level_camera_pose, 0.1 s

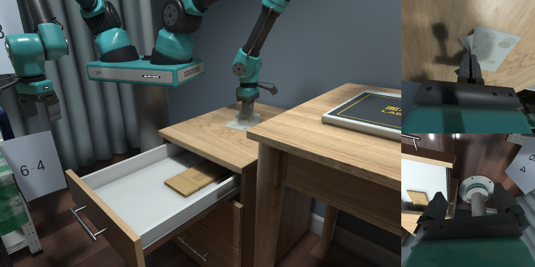R -486 260 775, 0 100 0, -91 0 42, 94. L 180 364 1052, 0 100 0, -60 0 -80, 2. Camera 1011, -1 40 92, 100 3 0
R379565444500600500409500542094 L545591513500600500440500420002

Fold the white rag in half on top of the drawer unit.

L542590509500600500440500420000
